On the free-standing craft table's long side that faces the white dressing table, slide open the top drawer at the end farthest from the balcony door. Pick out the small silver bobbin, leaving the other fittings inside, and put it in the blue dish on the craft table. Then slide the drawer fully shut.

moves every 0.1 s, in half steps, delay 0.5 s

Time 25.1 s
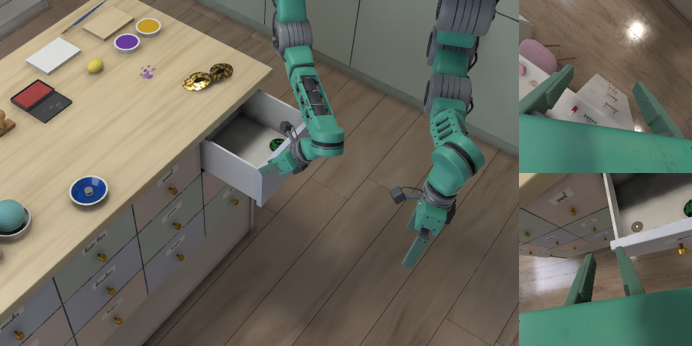C549 R521882583436573525557522579034e536825658 L592816473479597488524517596104e623794565

R528550567497502510500
R508536553
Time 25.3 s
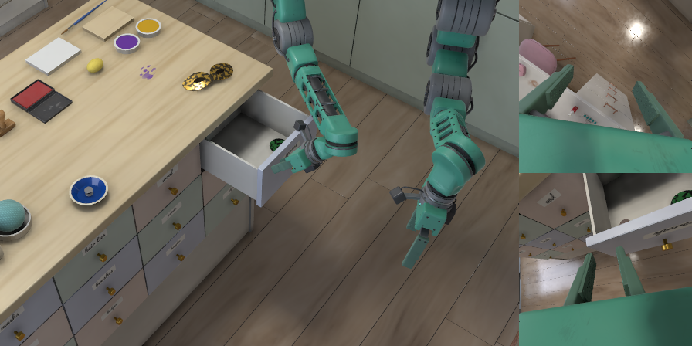C549 R528887590434571525557525578034e536826660 L592816473479597488524517596104e623794565

R489520542499502502500
R467508536
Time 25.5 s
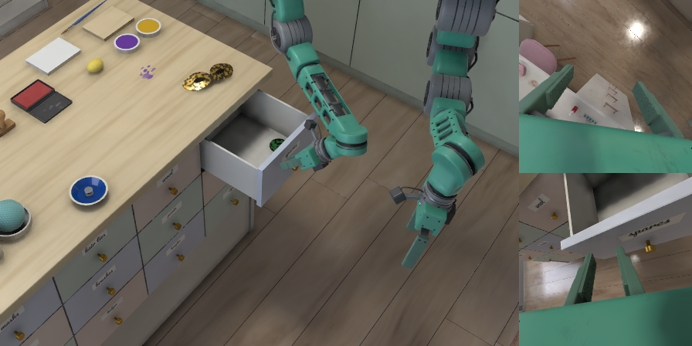C549 R533894598431568524557530577034e534827664 L592817473479597488524517596104e623794565

R452502539
R428502555
